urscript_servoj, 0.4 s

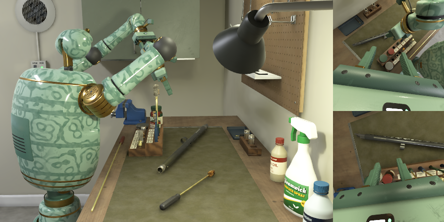R joints 143 29 -113 104 -111 103 -102, 515 -163 1146, 36 -21 -91, -67 -74 -9, 41. L joints 123 6 -63 40 -105 125 91, 545 -5 1321, -7 -66 -75, -99 14 -2, 61. Torso joints 287. Base. Camera -645 -1377 1397, 67 71 -20, 73 -69 -1
servoj([2.4894, 0.5075, -1.9727, 1.8125, -1.9349, 1.8053, -1.7786]) # right
rq_move(160) # right
servoj([2.1537, 0.1103, -1.0938, 0.7025, -1.8355, 2.1807, 1.5803]) # left
rq_move(114) # left
set_torso([0.287])
set_base([0.000, 0.000, 0.0000])

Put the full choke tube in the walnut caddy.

servoj([2.4732, 0.6370, -2.1178, 1.7054, -2.0355, 1.7407, -1.9333]) # right
servoj([2.1543, 0.1098, -1.0948, 0.7007, -1.8356, 2.1819, 1.5786]) # left
set_base([0.000, 0.000, 0.0005])
